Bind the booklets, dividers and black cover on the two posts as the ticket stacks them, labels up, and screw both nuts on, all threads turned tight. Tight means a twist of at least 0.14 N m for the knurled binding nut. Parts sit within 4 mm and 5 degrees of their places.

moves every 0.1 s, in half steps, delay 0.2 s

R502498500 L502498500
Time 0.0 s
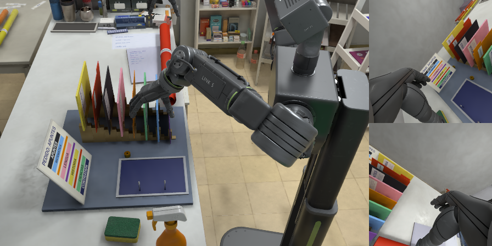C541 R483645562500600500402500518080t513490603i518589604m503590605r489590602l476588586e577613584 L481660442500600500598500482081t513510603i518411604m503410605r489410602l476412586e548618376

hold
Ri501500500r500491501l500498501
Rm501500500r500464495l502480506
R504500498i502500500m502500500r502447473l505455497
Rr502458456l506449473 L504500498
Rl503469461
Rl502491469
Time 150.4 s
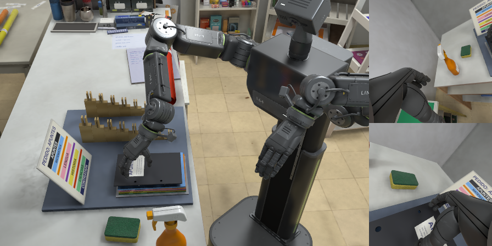C541 R463723449501600491422495437070t512498604i520581605m505581605r492534555l482533550e481656540 L556668407500600500575500566081t513510603i518411604m503410605r489410602l476412586e650626419

R447498510498448506500
R445496510498448506500
R445496510498448506500
R445496510498448506500
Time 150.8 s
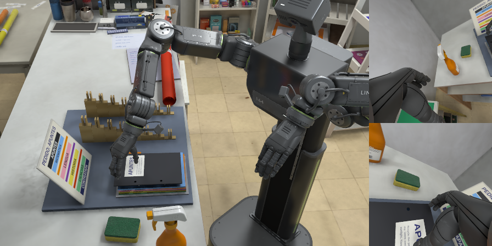C541 R455723450501600491444494418070t512498604i520581605m505581605r492534555l482533550e480660545 L556668407500600500575500566081t513510603i518411604m503410605r489410602l476412586e650626419

R447500510498448506500
R453504510500450506500
R461510509500452506500
R477520508498456506500
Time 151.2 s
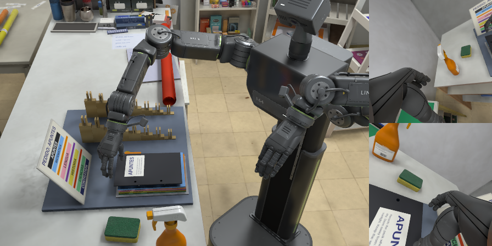C541 R447723451502600491466492406070t512498604i520581605m505581605r492534555l482533550e478666546 L556668407500600500575500566081t513510603i518411604m503410605r489410602l476412586e650626419

R490526505498462506500
R500526504498470504500
R504522502500478504500
hold
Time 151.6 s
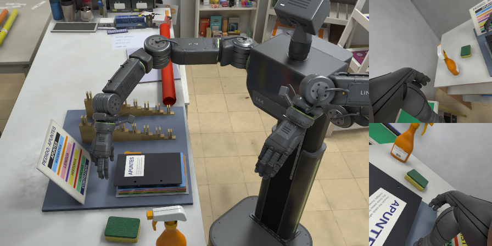C541 R441726452501600491492491401070t512498604i520581605m505581605r492534555l482533550e478675543 L556668407500600500575500566081t513510603i518411604m503410605r489410602l476412586e650626419

hold
R502502502500498500500
hold
R502500502
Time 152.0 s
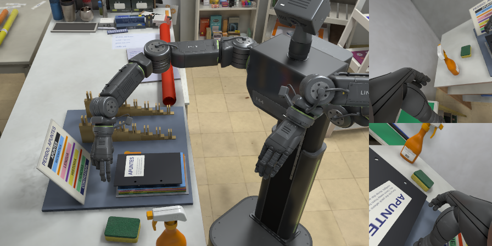C541 R442728452500600491499491400070t512498604i520581605m505581605r492534555l482533550e478677542 L556668407500600500575500566081t513510603i518411604m503410605r489410602l476412586e650626419

hold
hold
hold
R504498500
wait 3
R506502502498502500500
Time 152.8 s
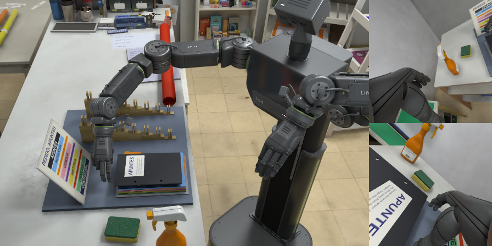C541 R442728452501600491499491400070t512498604i520581605m505581605r492534555l482533550e478677542 L556668407500600500575500566081t513510603i518411604m503410605r489410602l476412586e650626419

R510504505498504500500
R514506505498504500500e497492510
R516504505498504500500e499492510
R518502503
R516500503
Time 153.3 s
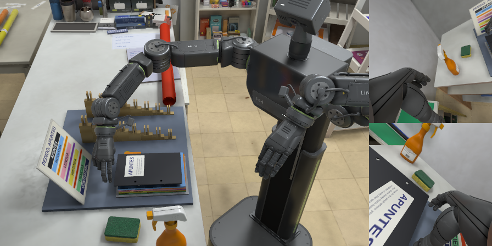C541 R443729452501599490497490401070t512498604i520581605m505581605r492534555l482533550e478676544 L556668407500600500575500566081t513510603i518411604m503410605r489410602l476412586e650626419

R514500503
R514500503500498500500
R514500503
R512498503
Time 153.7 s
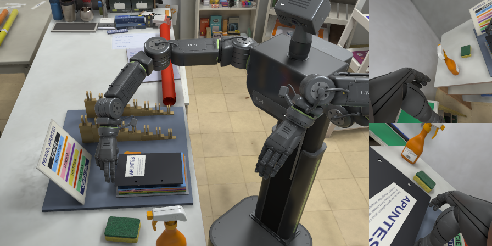C541 R445730453501599490497490401070t512498604i520581605m505581605r492534555l482533550e478676545 L556668407500600500575500566081t513510603i518411604m503410605r489410602l476412586e650626419

R512498503
R510498503
R508498503
hold
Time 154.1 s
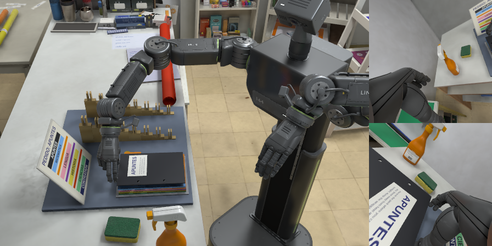C541 R447730453501599490498490401070t512498604i520581605m505581605r492534555l482533550e478676546 L556668407500600500575500566081t513510603i518411604m503410605r489410602l476412586e650626419

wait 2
R500492500500504500500t500506500i500494500m500494500
R498486502500508500500t500511500i500488500m500489500
R496478504500516500500t500512500i500488500m500488500
R495474508500524498500t500511500i500488500m500488500
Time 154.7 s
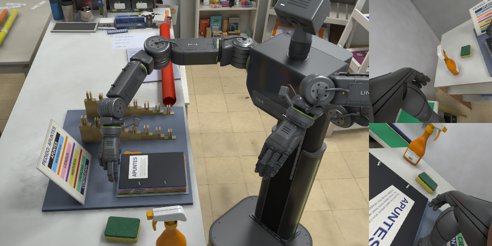C541 R447729453501599490497490401064t512501605i520577605m505577605r492534555l482533550e478675546 L556668407500600500575500566081t513510603i518411604m503410605r489410602l476412586e650626419

R497474516502534498500t500509500i500495500m500495500
R498474524504542498500t500503500i500495500m500495500
R503482532504546498500t500503500m500497500e506446527
R509488539502548498500t501504500i500497500e508446531
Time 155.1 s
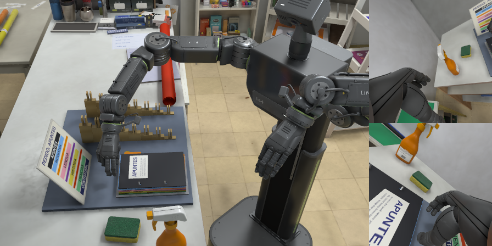C541 R446726454500600490483491402038t512514605i520565605m505565605r492534555l482533550e478670549 L556668407500600500575500566081t513510603i518411604m503410605r489410602l476412586e650626419

R513494543502550498500t502520495i499490498m500491497r500500498l500500498e508450527
R514498545502550496500t500504500i500498500m500498500r500501500l501500500e507468533
R512500545502550496500t499496501i500502501m500502501r500500501l500500501e504488528
R512500545502550496500i501505501r500500501l500500501
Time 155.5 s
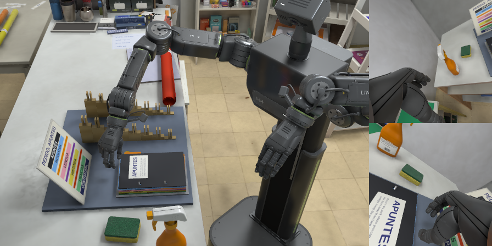C541 R447724460499600493458493410020t514525603i519557604m505558604r492534554l482533549e479662554 L556668407500600500575500566081t513510603i518411604m503410605r489410602l476412586e650626419

R512498545504552498500i500503500
R512498545504552498500
R512498545504552498500
R512498545504550498500
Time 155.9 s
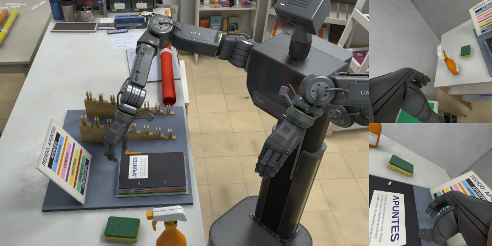C541 R449724467499600495434495425032t512517605i520562605m505562606r492534556l482533550e480661559 L556668408500600500575500566081t513510603i518411604m503410605r489410602l476412586e650626419

R514500545504550498500
R512502545504550498500
R510506545502550498500
R508512545502550498500e500496498
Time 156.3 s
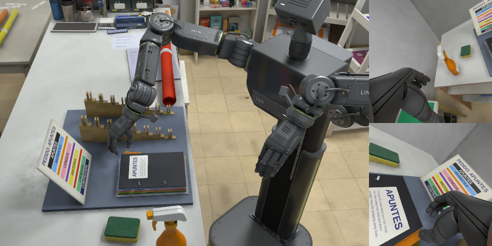C541 R451724474498600497416497446033t512517605i520562605m505562606r492534555l482533550e480661562 L556668407500600500575500566081t513510603i518411604m503410605r489410602l476412586e650626419

R507518541504546498500
R505520535504540498500
R504520524502530498500
R503516518502522498500
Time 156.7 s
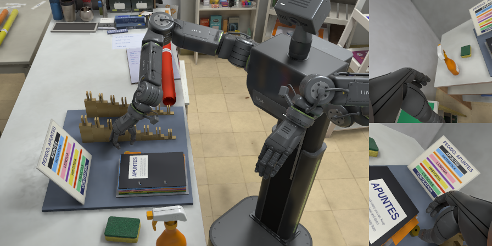C541 R452727481499600499405499470033t512517605i520562605m505562606r492534555l482533550e480660562 L556668408500600500575500566081t513510603i518411604m503410605r489410602l476412586e650626419

R501512512
hold
hold
hold
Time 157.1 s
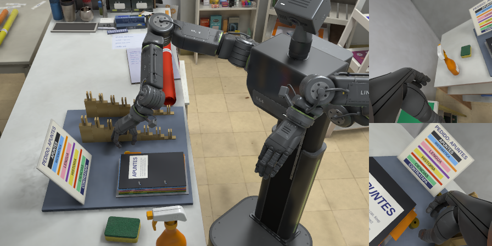C541 R452729484500600500402500482033t512517605i520562605m505562606r492534555l482533550e480661561 L556668407500600500575500566081t513510603i518411604m503410605r489410602l476412586e650626419

hold
R502506500
R502516496
R503532492
R503542490
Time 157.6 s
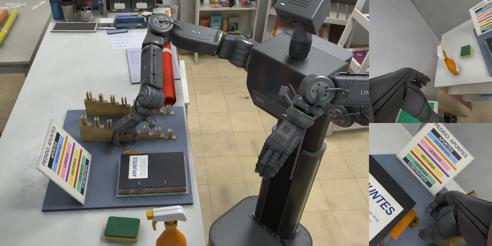C541 R452730484500600500402500482033t512517605i520562605m505562606r492534555l482533550e480662561 L556668407500600500575500566081t513510603i518411604m503410605r489410602l476412586e650626419

R505542488
R505534490
R504522494
hold
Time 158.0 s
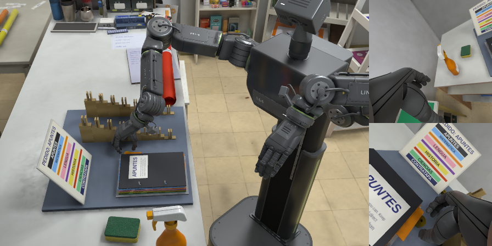C541 R452736482500600500402500482033t512517605i520562605m505562606r492534555l482533550e479665557 L556668407500600500575500566081t513510603i518411604m503410605r489410602l476412586e650626419

hold
R502500500t501505500i500497500m500497500
Rt501508500i500495500m500494500
hold
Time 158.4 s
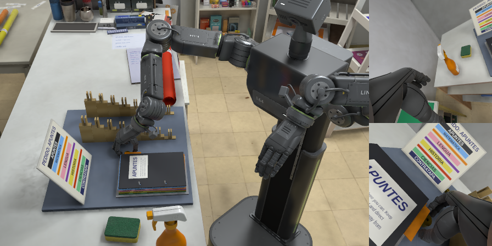C541 R452738482500600500402500482032t512517605i520562605m505562606r492534555l482533550e479665557 L556668407500600500575500566081t513510603i518411604m503410605r489410602l476412586e650626419

Rt500507499i500495500m500494499
Rt500507499i500495500m500494500
Ri500495500m500495500
Rt500500499m500495500
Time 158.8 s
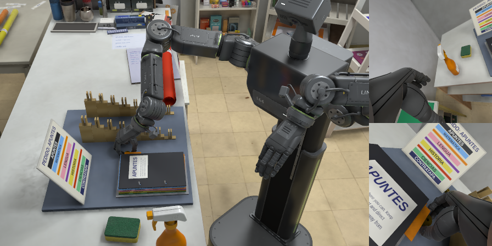C541 R452738482500600500402500482019t513524605i520556605m505555605r492534555l482533550e479665557 L556668407500600500575500566081t513510603i518411604m503410605r489410602l476412586e650626419

Rt500504499i500498499m500499499
Rt501509498i500497499m500498499r500500498l500500499
Rt501514496i499496499m500497498l501500498
Ri499495499m500496498r500500497
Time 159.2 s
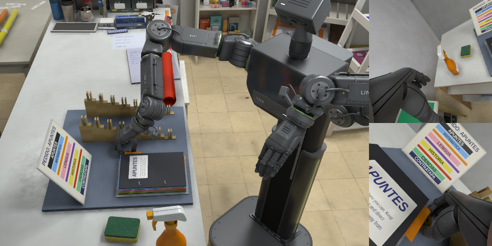C541 R452738482500600500402500482016t512523605i520554605m505552605r492534555l482533550e479665557 L556668407500600500575500566081t513510603i518411604m503410605r489410602l476412586e650626419

Rt501512496i499493498m500494497l501500498
Rt501511497r500500498l500500498
Rr500500498l500500498
Rm499495498r500500498l500500498
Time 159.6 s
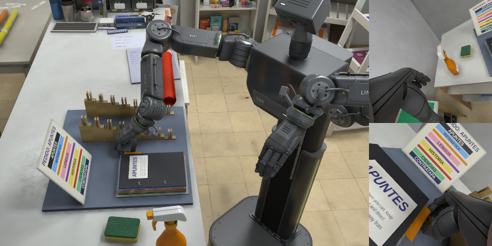C541 R452738482500600500402500482014t513526604i520554605m506552605r492534552l483533548e479665557 L556668407500600500575500566081t513510603i518411604m503410605r489410602l476412586e650626419

hold
Rr500500498l500500498
R502498502
R502492504
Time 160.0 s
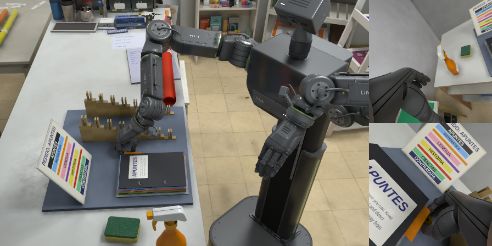C541 R452738482500600500402500482014t513526604i520554605m505552605r492534550l482533545e479665557 L556668407500600500575500566081t513510603i518411604m503410605r489410602l476412586e650626419

R502484506r500501498l500501499
R501466510e505478512
R501450512
R501434510500496500500
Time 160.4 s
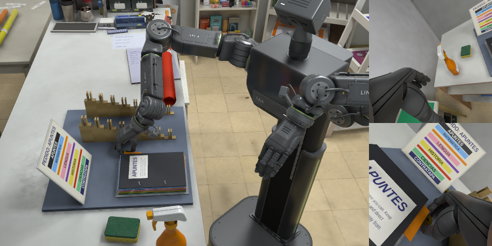C541 R452737482500600500402500482014t513526604i520554605m505552605r492534548l482534544e479664558 L556668407500600500575500566081t513510603i518411604m503410605r489410602l476412586e650626419

R504430504500490500500r499501499l500501499
R504436494500482500500
R507450487500472500500
R510466477500462500500
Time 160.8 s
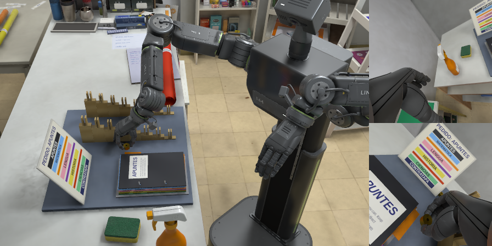C541 R452728483500600500402500479014t513526604i520554605m505552605r492535547l482535543e480660561 L556668408500600500575500566081t513510603i518411604m503410605r489410602l476412586e650626419

R512480471500456500500
R513488469500452500500
R513492467500450500500e500496498
R513492467498448500500e500496496
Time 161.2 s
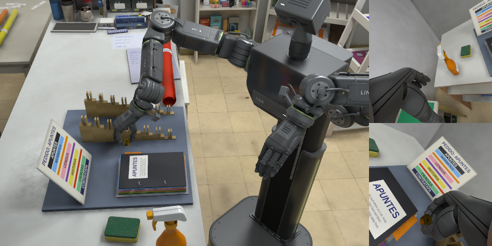C541 R454722479500600500409500460014t513526604i520554605m505552605r491535547l482535543e481659563 L556668407500600500575500566081t513510603i518411604m503410605r489410602l476412586e650626419

R513492467498448500500
R513492467498448500500
R513492467500450500500
R515492467500450500500
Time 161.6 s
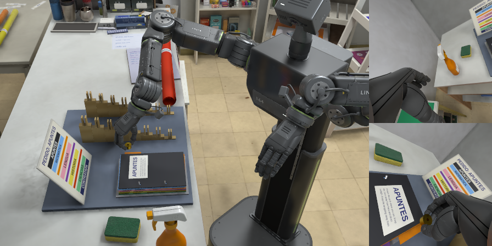C541 R455721474500600500424500435014t513526604i520554605m505552605r491535547l482535543e481659562 L556668407500600500575500566081t513510603i518411604m503410605r489410602l476412586e650626419

R513492465498450500500
R515492465498448500500
R513494467498448500500
R513492467498448502500
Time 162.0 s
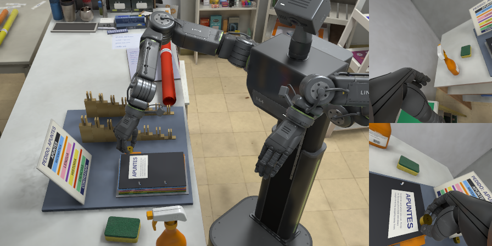C541 R457720468500600501444501417014t513526604i520554605m505552605r491535547l482535543e480660560 L556668407500600500575500566081t513510603i518411604m503410605r489410602l476412586e650626419

R513492467498448502500e496506474
R513492467498448500500e495512467
R515492467500448500500
R515494467500450500500
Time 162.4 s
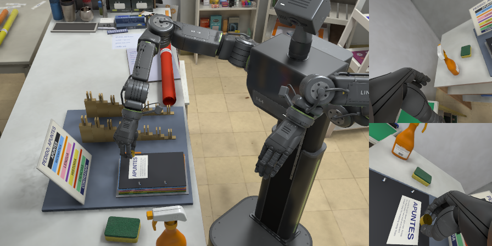C541 R459720463500600500470500404014t513526604i520554605m505552605r491535547l482535543e479661556 L556668407500600500575500566081t513510603i518411604m503410605r489410602l476412586e650626419

R515494465498450500500
R515494467498448500500
R513492467498448500500
R513492467498448500500i499492498m500496499r500501500
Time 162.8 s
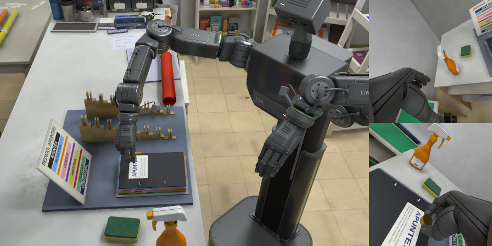C541 R461719457500600500498500400014t513526604i520554605m505552605r491535547l482535543e478665550 L556668407500600500575500566081t513510603i518411604m503410605r489410602l476412586e650626419

R515492467500448500500
R515494467500448500500
R515494467500448502500
R515494467498450502500e510512427
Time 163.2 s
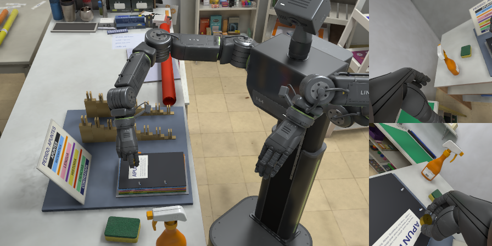C541 R463718451500600500527500404014t512526604i520554605m505552605r491536547l482535543e478669542 L556668407500600500575500566081t513510603i518411604m503410605r489410602l476412586e650626419

R515494467498450500500
R513496467498452500500
R513500469500454500500
R510504475500460502500
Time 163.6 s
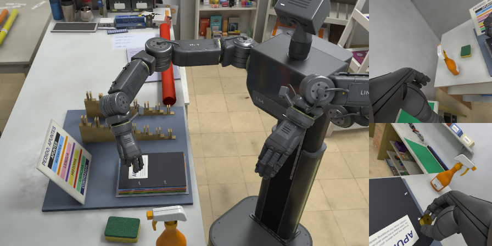C541 R465717446500600500552500415014t512526604i520553605m505552605r491536547l482535543e480671530 L556668407500600500575500566081t513510603i518411604m503410605r489410602l476412586e650626419

R510510481500468500500
R507514489500478500500
R506514495
R504510500
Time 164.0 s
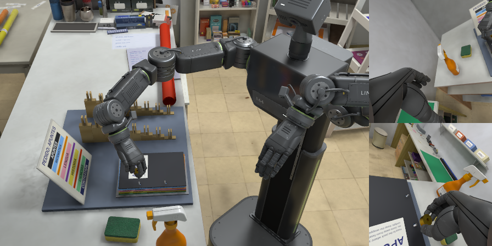C541 R466718441500600500569500428014t512526604i520553605m505552605r491536547l482535543e484674520 L556668407500600500575500566081t513510603i518411604m503410605r489410602l476412586e650626419

hold
hold
hold
hold
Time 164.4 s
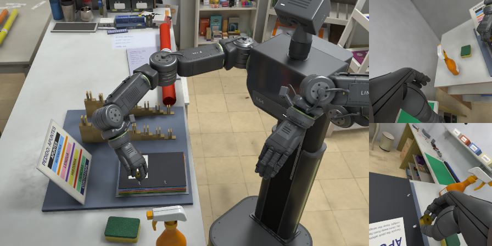C541 R466720441500600500572500431014t512526604i520553605m505552605r491536547l482535543e484675519 L556668407500600500575500566081t513510603i518411604m503410605r489410602l476412586e650626419

R502510506
R499520508
R499526508
R500528506
R502524504
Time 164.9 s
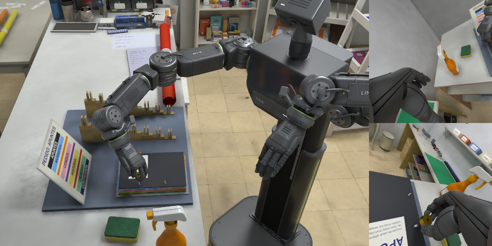C541 R466722441500600500572500430014t512526604i520553605m505552605r491536547l482535543e484676519 L556668407500600500575500566081t513510603i518411604m503410605r489410602l476412586e650626419

R502522504
R502516502
R502514502
R502514502
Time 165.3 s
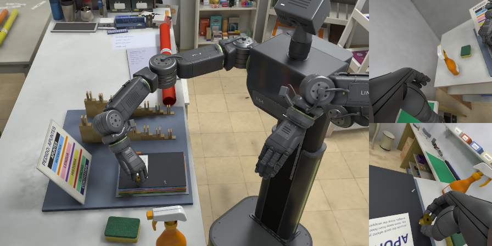C541 R466726441500600500572500431014t512526604i520553605m505552605r491536547l482535543e484678519 L556668407500600500575500566081t513510603i518411604m503410605r489410602l476412586e650626419

R504514502
hold
hold
R502500504
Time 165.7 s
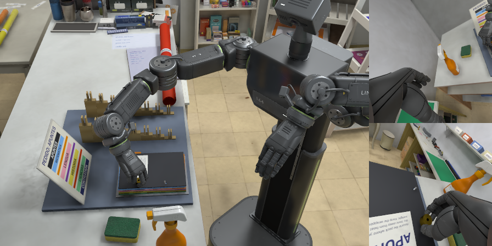C541 R466729441500600500572500430014t512526604i520553605m505552605r491536547l482535543e484679519 L556668407500600500575500566081t513510603i518411604m503410605r489410602l476412586e650626419

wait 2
Rt501506499i499496499m500498500
Rt501500500i500499500m500499500
Rt500499500i500501500m500501500
Rt500499500i500502500m500502500
Rt500498500i500502500m500503500
Rt500497500i500503500m500503500
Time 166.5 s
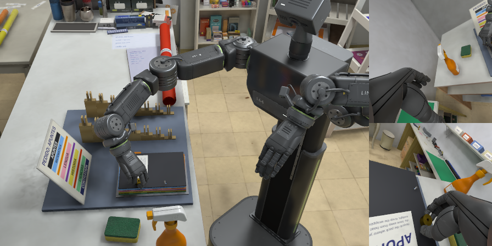C541 R466729441500600500572500430017t512524605i520555606m505553605r491536547l482535543e484679519 L556668407500600500575500566081t513510603i518411604m503410605r489410602l476412586e650626419

Rt500496500i500504500m500505500r500499503l500499503
hold
Rr500499506l500499505
Rr500499504l500500503
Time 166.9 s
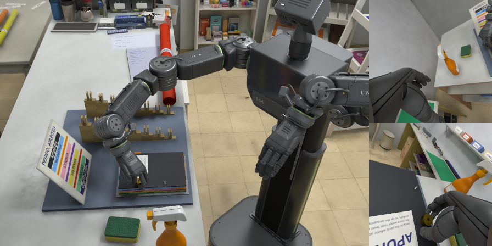C541 R466729441500600500572500430025t512520605i520559606m505558605r491535549l482534545e484679519 L556668407500600500575500566081t513510603i518411604m503410605r489410602l476412586e650626419

Ri499500500r500500503l500500502
R504498502r500500502l500500501
R506498502500506500500t501506500i500493500m500495500r500499502l501499502
R506500502500516500500i500494500r500499502l501499502e493492515
R504502502500540500500i500494500m500494500
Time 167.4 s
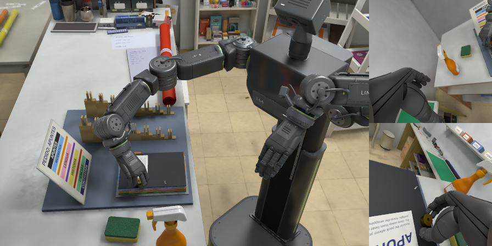C541 R466729441500600500572500430026t512520605i520559606m505559605r492534554l481534548e484679520 L556668407500600500575500566081t513510603i518411604m503410605r489410602l476412586e650626419

R502502502500570500500t500503499i500498499m500499499
R502502502500600502500t501507498i499497499m500498499r500501498l500500499e476462578
R504500504500618502500t501511497i499496498m500498498r500500497l501500498
R504500502496626500500i499495499m500497499e496406546
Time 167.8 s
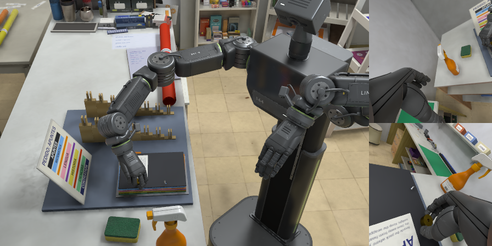C541 R466729441500600501552501415017t512523605i520554605m505554605r492534555l482533550e481676528 L556668407500600500575500566081t513510603i518411604m503410605r489410602l476412586e650626419

R504500502494622498500t502512497i499493499m500496499r500500498l501500498
R504500502494616498500i499494499r500500498l501500498e519404490
R506502502496620498500r500500498e518442477
R504500500498630500500m500496498r500500498l500500498
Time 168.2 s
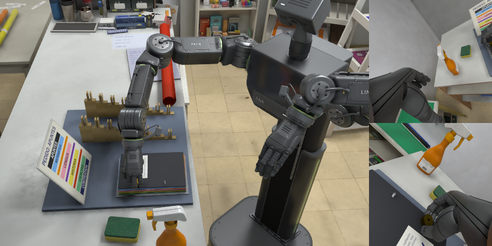C541 R466729441499600502488501401015t511525604i520552605m505552605r492534552l483533547e481661534 L556668408500600500575500566081t513510603i518411604m503410605r489410602l476412586e650626419

R502500500498642502500
R500500500498648504500t505511497i499494498m500494498r500500498l500500498
R500500500498652504500e541502397
R500500500500652504500e552508384
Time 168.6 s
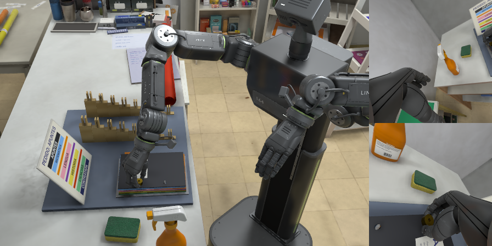C541 R467729442502600501426502432015t511525604i520553605m505553605r492534550l482533545e484656526 L556668407500600500575500566081t513510603i518411604m503410605r489410602l476412586e650626419

R502500500502648502500m500496498r500501499l500501499e560516380
R502502500502638502500e576506378
R504500500502614502500e581498390
R504500500502584502500e575494412
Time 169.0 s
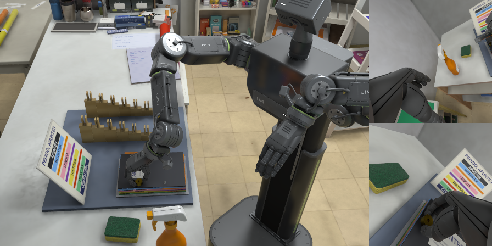C541 R467729442501600500400501507015t512524604i520552605m505551604r492534549l482533544e493656509 L556668407500600500575500566081t513510603i518411604m503410605r489410602l476412586e650626419

R502498498500552502500t507512497m500497499r500501499l500501499
R502498498500528500500
hold
hold
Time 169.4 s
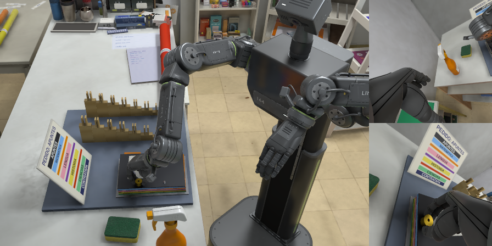C541 R467729441499600500413500549014t510525604i520552605m505552604r492535548l482534543e502655498 L556668407500600500575500566081t513510603i518411604m503410605r489410602l476412586e650626419

Rt506512497r499501499
R502500500
Rt506511497
R502496500500494498500t503505499i500497499m500499499e504494498
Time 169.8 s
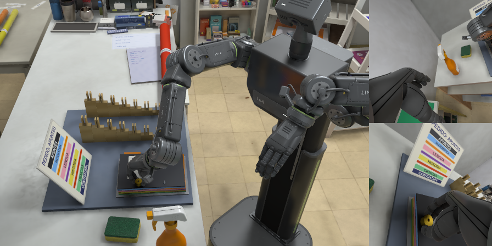C541 R467729442499600500415499552014t511525604i520552605m505552604r492536547l482535543e502656498 L556668407500600500575500566081t513510603i518411604m503410605r489410602l476412586e650626419

R502492500500482498500t499500500i500501500m500501500r501499500
R502492502500456498500t500499500
R502494502500426498500t500499500i500502500m500502500e457478559
R504496504500396498500t501498500i500502500m500502500e430494591
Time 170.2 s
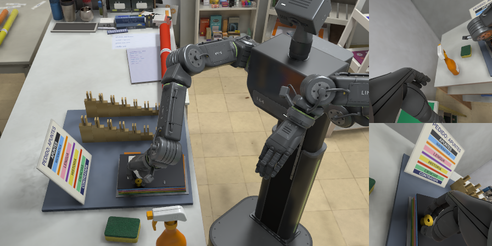C541 R466729441499600500412499548017t511524605i520553605m505553604r492535547l482535543e502653499 L556668407500600500575500566081t513510603i518411604m503410605r489410602l476412586e650626419

R504496504498374498500t500497500i500503500m500503500e416508614
R504496504498360498500t500497500i500503500m500503500e411534629
R502496502498354500500i500503500m500503500r500500501l500500501
R502496502498354500500t501499500r500499503l500499504
